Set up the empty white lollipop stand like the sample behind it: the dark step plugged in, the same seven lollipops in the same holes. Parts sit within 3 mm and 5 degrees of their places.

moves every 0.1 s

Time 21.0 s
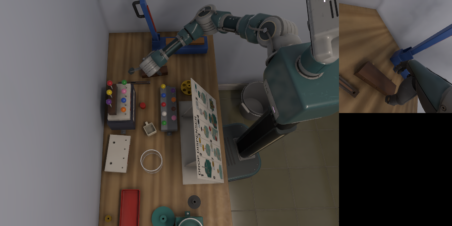C570 R488802423531595504487500599074t515502624i524591626m506591625r490540566l479539559e544726435

R496494499500500502500
R490490498499499503500
R480489497499499505500
R474492496499498506500
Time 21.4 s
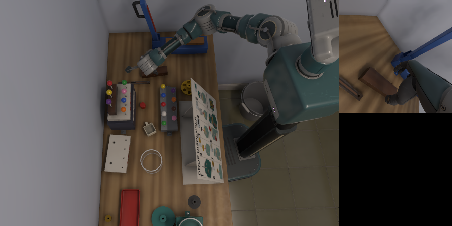C570 R482799423526596504486500599074t515502624i524591626m506591625r490540566l479539559e543725434

R479499496499499506500
R490506498499499504500
R499506500
hold
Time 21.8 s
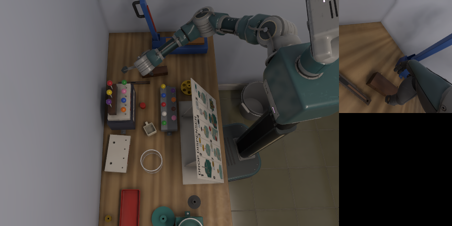C570 R478801422522597503484501599074t515502624i524591626m506591625r490540566l479539559e541726432

hold
hold
hold
R503509494501500500500t500506500i500496500m500495500e497502496
R505517490
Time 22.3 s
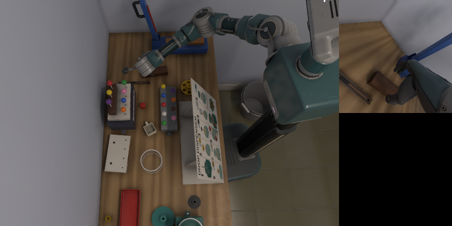C570 R478803421522597504484500599068t515505624i524589626m506589625r490540566l479539559e541726432

R506520491t500505500i500496500m500495500
R506516495t500505500i500496500m500495500
R505512498t500505500i500496500m500495500
R503507499t500504500i500496500m500495500
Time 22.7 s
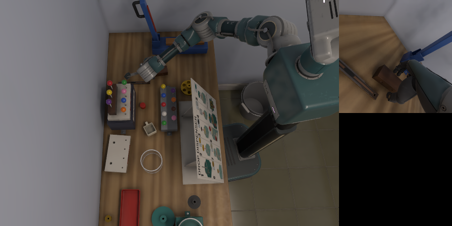C570 R480809419522597504484500599058t515511624i524585626m506583625r490540566l479539559e541729429

R502503500t500504500i500496500m500495500
Rt500504500i500495500m500495500
Rt500504500i500495500m500495500
Rt500504500i500495500m500495500
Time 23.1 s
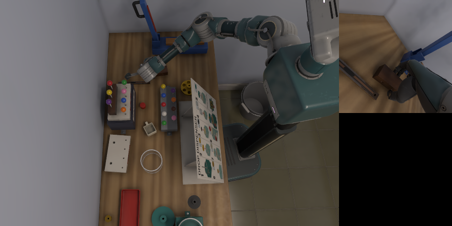C570 R480810419522597504484500599046t515516624i524578626m506576625r490540566l479539559e541730429

Rt500504500i500495500m500495500
Rt500504500i500495500m500495500
Rt500504500i500494500m501500500
Rt500504500i500494500
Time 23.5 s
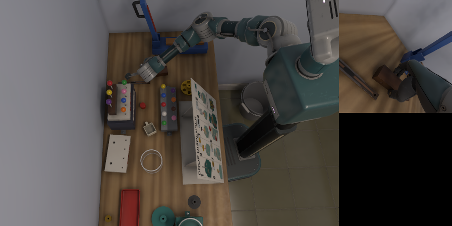C570 R480810419522597504484500599038t515519625i524572626m506573626r490540566l479539559e541730429

Rt500499500i500497500m500502500
Rt500507499i500496499m499495499r500500499
Rt501515497i499493498m499491498r500500497l500500497
Rt502522495i499491498m500489497
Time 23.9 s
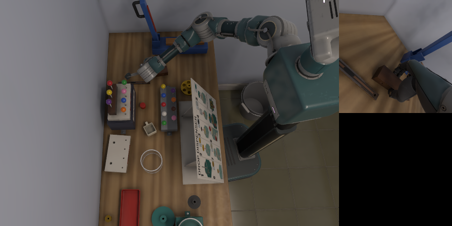C570 R480810419522597504484500599035t515520624i524571625m506571625r490540564l479539558e541730429

Ri499491498r500500497l501500497
R501498499t502521495i499489497m500490497r500500497l501501498
R501494500498500502500r500500497l501501498
R500489500494499504500r500500497l500500498
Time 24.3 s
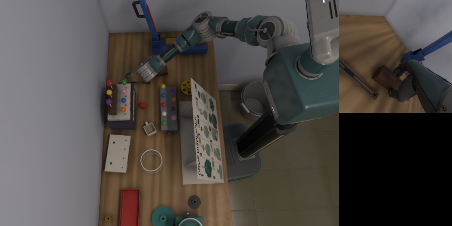C570 R480809420521598502484501599035t515521624i524570625m506571625r490540561l479540555e542729429

R498486501489497506500r500500497l500500498
R496485501486496508500
R494486501485496510500r500501498l500501498
R493487500485496511500
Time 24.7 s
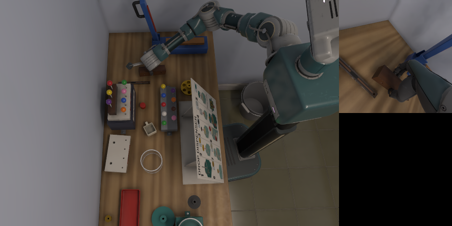C570 R477804420511598486479516596035t515521624i524570625m506571625r491540558l479540553e548725439

R492488500485496512500
R492489500485497512500r499501498l500501499
R492489500485497513500
R493490500486498513500
